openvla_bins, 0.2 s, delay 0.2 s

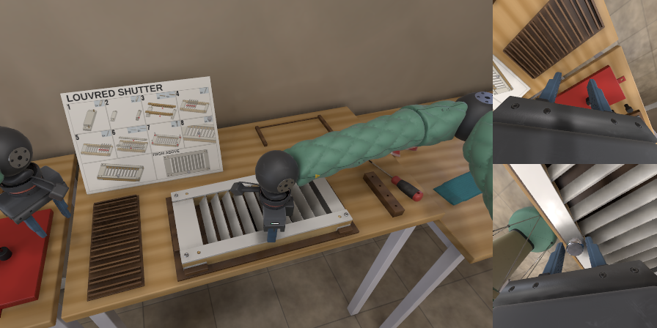R 62 164 783, 0 71 70, 1 -70 71, 40. L -427 128 690, -1 72 70, -52 59 -61, 50. Base. Camera 736, 1 -72 -70

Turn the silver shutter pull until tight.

128 128 128 129 68 70 93 128 128 128 128 128 128 116 128 128 128
